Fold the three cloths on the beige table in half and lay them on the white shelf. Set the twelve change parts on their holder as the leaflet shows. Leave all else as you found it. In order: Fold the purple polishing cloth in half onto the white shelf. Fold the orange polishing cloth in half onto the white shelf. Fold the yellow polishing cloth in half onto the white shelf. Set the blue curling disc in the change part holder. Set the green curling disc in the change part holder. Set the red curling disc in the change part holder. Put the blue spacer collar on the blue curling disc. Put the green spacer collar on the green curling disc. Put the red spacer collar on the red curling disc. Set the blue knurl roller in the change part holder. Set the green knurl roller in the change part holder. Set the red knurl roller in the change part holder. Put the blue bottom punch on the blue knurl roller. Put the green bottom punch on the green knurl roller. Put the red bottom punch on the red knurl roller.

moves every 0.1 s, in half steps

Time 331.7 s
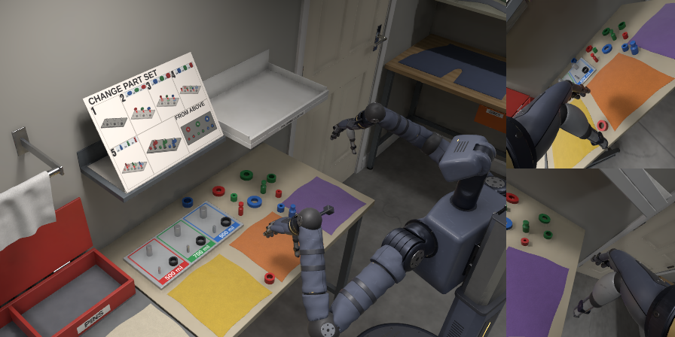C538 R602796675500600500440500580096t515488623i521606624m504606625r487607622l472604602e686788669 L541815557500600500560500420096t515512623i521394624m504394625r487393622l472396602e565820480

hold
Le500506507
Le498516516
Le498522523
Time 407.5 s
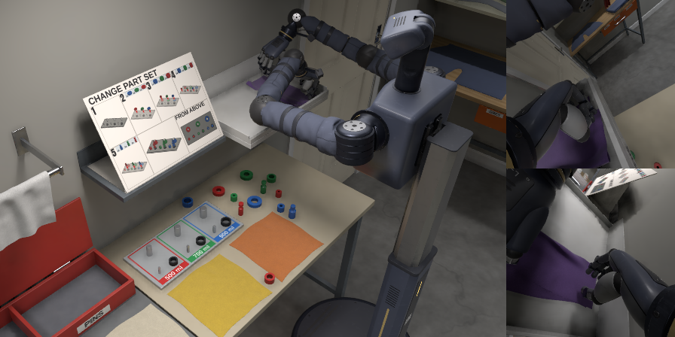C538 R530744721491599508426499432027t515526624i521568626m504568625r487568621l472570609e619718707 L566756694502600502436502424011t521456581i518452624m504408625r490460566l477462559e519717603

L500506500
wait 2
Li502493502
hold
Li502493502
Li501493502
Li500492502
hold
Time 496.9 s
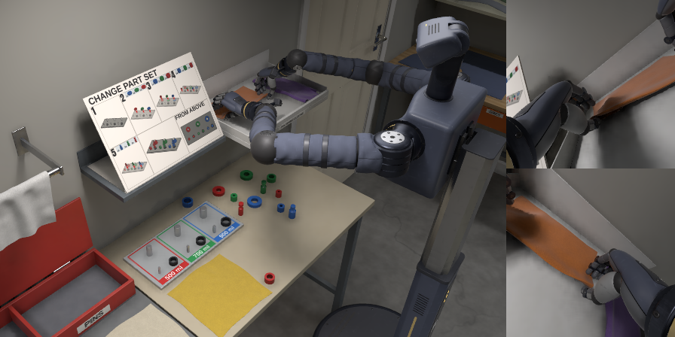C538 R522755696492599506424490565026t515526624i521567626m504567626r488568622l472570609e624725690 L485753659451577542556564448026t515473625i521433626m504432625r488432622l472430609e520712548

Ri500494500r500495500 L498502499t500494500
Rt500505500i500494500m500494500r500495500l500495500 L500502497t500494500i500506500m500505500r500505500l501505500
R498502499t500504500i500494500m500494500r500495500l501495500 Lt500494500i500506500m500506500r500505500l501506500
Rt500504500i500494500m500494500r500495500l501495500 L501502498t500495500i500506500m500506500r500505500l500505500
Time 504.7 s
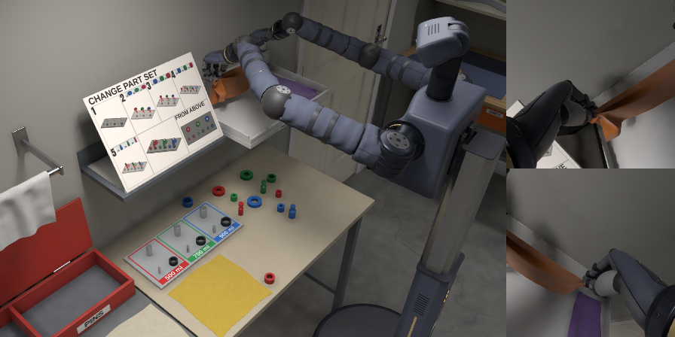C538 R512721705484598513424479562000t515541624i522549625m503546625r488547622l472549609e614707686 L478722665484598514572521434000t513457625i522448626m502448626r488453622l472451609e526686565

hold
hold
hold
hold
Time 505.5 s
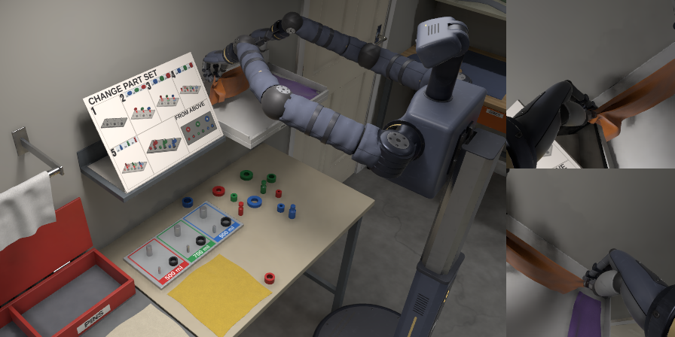C538 R512721705484598513424479562000t515541624i522549625m503546625r488547622l472549609e614707686 L478722665485598514572521434000t513457625i522448626m502448626r488453622l472451609e526686565

R515500494e513498512 L510500487
R529500482498500499500 L525500476498500499500e493484470
R540500470498500496500 L538498466497500498500
R548500463496500495500 L544498461495498496500
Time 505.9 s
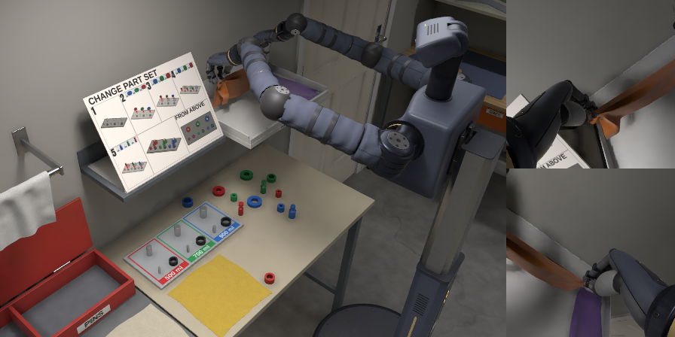C538 R517721702485598513424481562000t515541624i522549625m503546625r488547622l472549609e618708689 L483722661485598513572519434000t513457625i522448626m502448626r488453622l472451609e525683559

R550500460496500495500 L548500459495498496500
R549500462496500495500 L548502459496500495500
R548502463496500495500 L547502460496500495500
R549502462496500495500 L547502460496500495500e498484463
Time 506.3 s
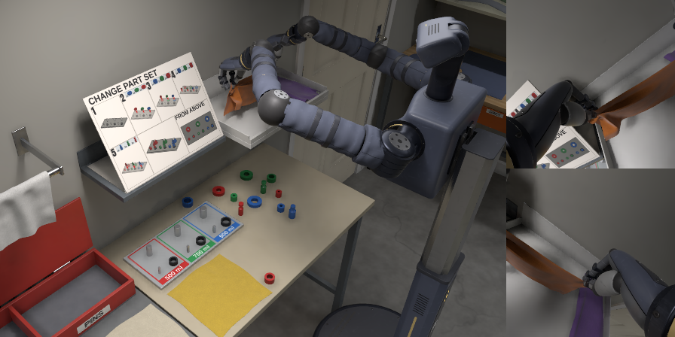C538 R528721693488599510423484562000t515542624i522550625m503546625r488547622l472549609e624711693 L494723653488599510573516434000t513457625i522448626m502448626r488453622l472451609e523682550

R549504462496500495500 L547504460495500496500
R550506460496500495500 L548506459495500496500
R549510462496500495500 L548510459495500494500
R548514463496500495500 L547514460495500494500
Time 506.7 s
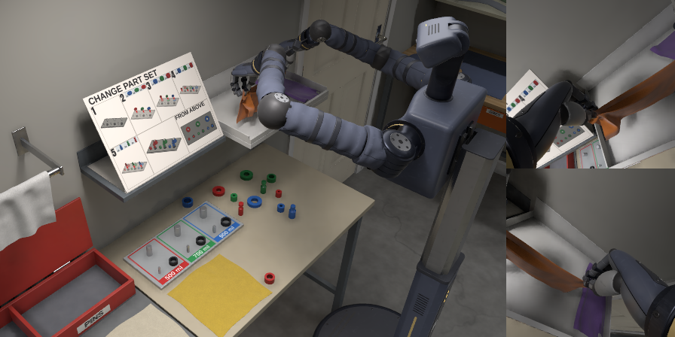C538 R539723684491599508423488563000t516542624i522550625m503546625r488547622l472549609e628713696 L505724644491599508574512433000t513457625i522448626m502448626r488453622l472451609e523680542

R548518463496500495500e520508510 L546518462496500495500e500496470
R545520464496500495500e518508509 L543518462496500495500e500496473
R537516470495500496500 L536516469e500498480
R527512480 L524512478497500498500
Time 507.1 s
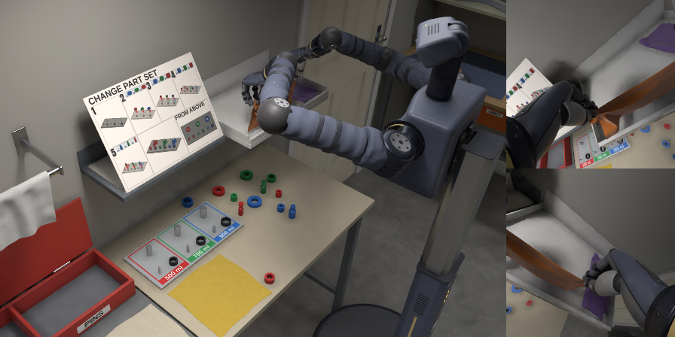C538 R548726676493600505423492563000t516542624i522550625m503546625r488547622l472549609e632716698 L514728636494600506574508433000t513457625i522448626m502448626r488453622l472451609e523679537

R514506491498500496500 L513508490
L502502497
Ri496476487
R500500500500500500500 L498500499
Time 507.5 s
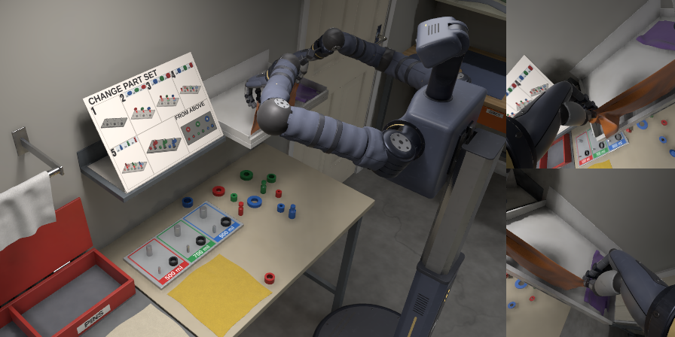C538 R550727675495600504423493563000t516542624i522550626m503546625r488547622l472549609e632716698 L516729635495600505574507433000t513457625i522448626m502448626r488453622l472451609e523679536

hold
hold
hold
hold
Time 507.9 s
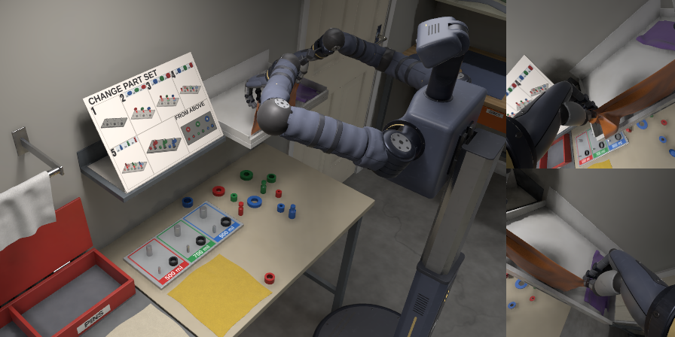C538 R550727675495600505423493563000t515542624i522550626m503546625r488547622l472549609e632716698 L516728635495600505574507433000t513457625i522448626m502448626r488453622l472451609e523679536

hold
hold
R500500500
hold
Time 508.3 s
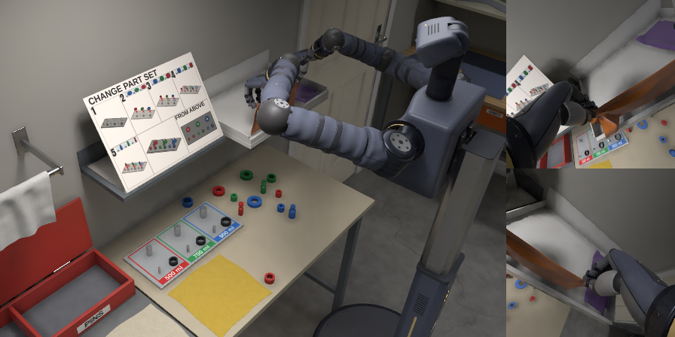C538 R550727675495600504423493563000t515542624i522550626m503546625r488547622l472549609e632716698 L516729635495600505574507433000t513457625i522448626m502448626r488453622l472451609e523679536

hold
hold
hold
hold
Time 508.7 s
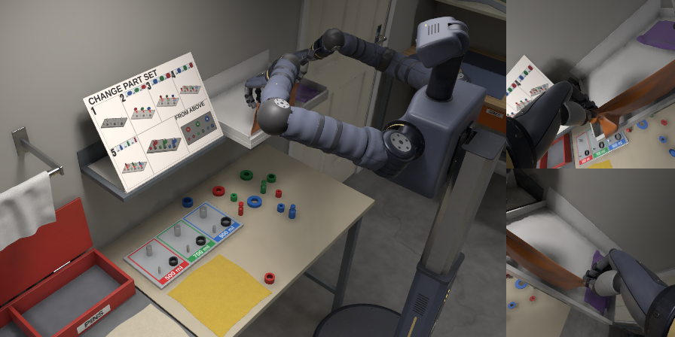C538 R550727675495600504423493563000t515542624i522550626m503546625r488547622l472549609e632716698 L516729635495600505574507433000t513457625i522448626m502448626r488453622l472451609e523679536

hold
R500510500 L498508499
R499520502 L497518500
R490522510497500498500 L490522507497500498500
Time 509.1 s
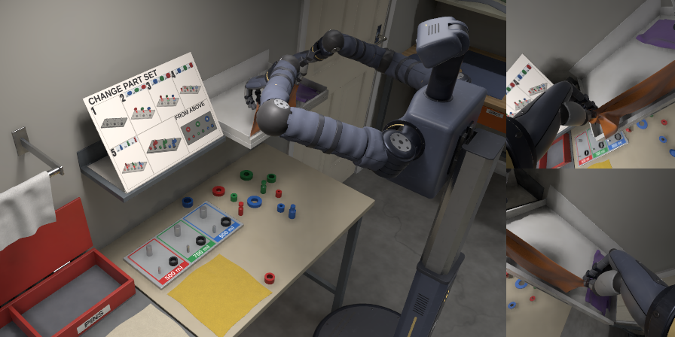C538 R550729675495600504423493563000t515542624i522550626m503546625r488547622l472549609e633717698 L515730635495600505574507433000t513457625i522448626m502448626r488453622l472451609e522680536

R482520517495500494500 L482520514495500494500
R478520519493500492500 L478520519493500492500
R477522520493500492500 L477520518493500492500
R478522519493500492500 L478518516493500492500
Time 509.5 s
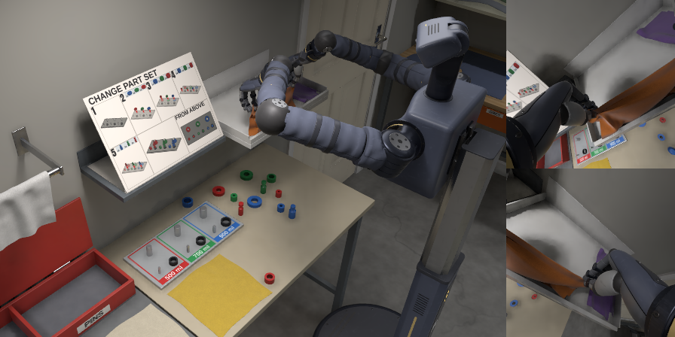C538 R545734679500600500422500563000t515542624i522550626m503546625r488547622l472549609e631718697 L511735638500600500574500433000t513457625i522448626m502448626r488453622l472451609e522682541

R480520517494500491500 L481518516493500492500
R480520517496500492500 L481518516493500492500
R480520517495500494500 L481520516493500492500
R482520517493500492500 L479520514493500492500
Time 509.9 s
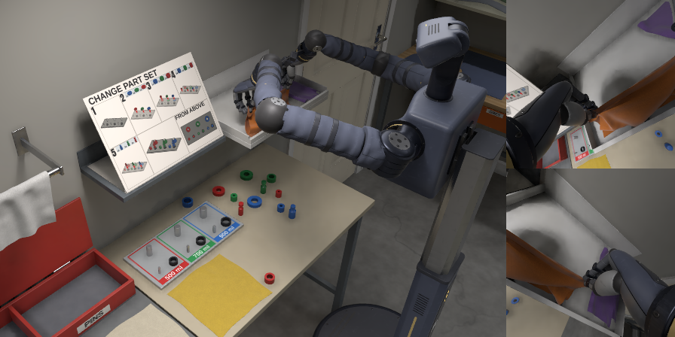C538 R541738682506600495423508563000t515542624i522550626m503546625r488547622l472549609e628719695 L508739642506600495574492433000t513457625i522448626m502448626r488453622l472451609e522685546

R482520517493500492500 L481520516495500494500
R482520517495500494500 L482520514495500494500
R484520515495500494500 L483518512493500492500
R490512510 L488510506
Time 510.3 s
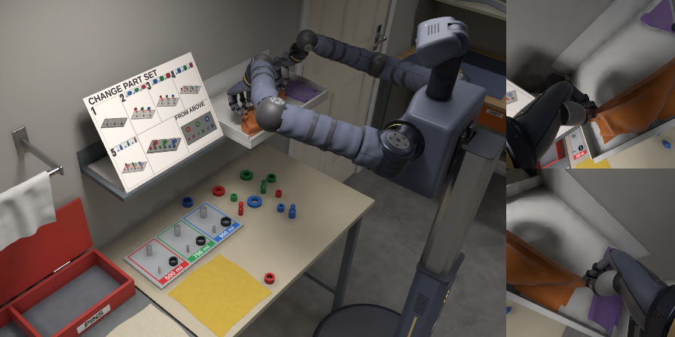C538 R537742685511599490423515562000t515543624i522550626m503546625r488547622l472549609e625719693 L504743645512599490573485434000t513457625i522448626m502448626r488453622l472451609e522688552

L496504502
hold
hold
R501500498
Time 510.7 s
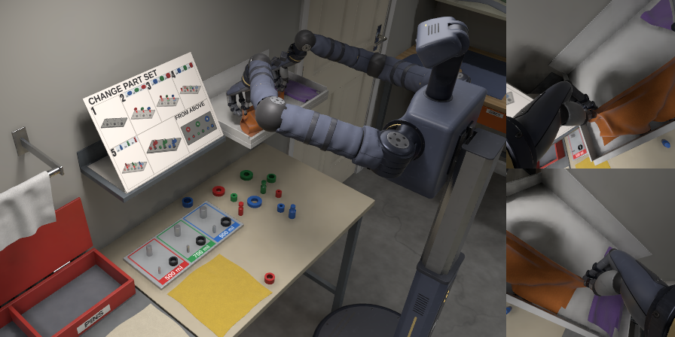C538 R537743686512599490423515562000t515543624i522550626m503546625r488547622l472549609e624719693 L504743645512599490573484434000t513457625i522448626m502448626r488453622l472451609e522688553

hold
hold
R492510507496500495500 L491508506497500498500
R485518514493500492500 L484516511495500494500e505504526
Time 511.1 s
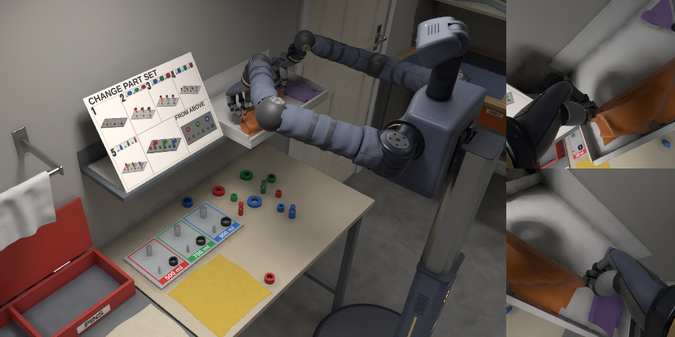C538 R537744686513599489424517562000t515543624i522550626m503546625r488547622l472549609e624719692 L503744646513599489573483434000t513457625i522448626m502448626r488453622l472451609e522688554

R481520518493500492500 L481520516493500492500
R481520518495500494500 L479520514493500492500
R482520517496500492500 L482520514493500492500
R484520515494500491500 L483518512493500492500
